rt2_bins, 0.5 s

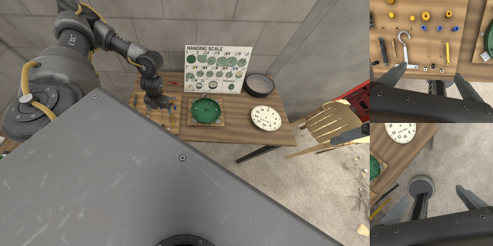R 422 -301 408, 0 0 -100, 0 -100 0, 110. L 335 367 138, 0 3 -100, 34 -94 -3, 110. Base. Head 34 63. Camera 102 36 725, 37 26 -89, 56 -83 0

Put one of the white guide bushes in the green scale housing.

0 128 128 128 128 128 128 0 108 128 127 122 127 98 0 128 128 128 128 128
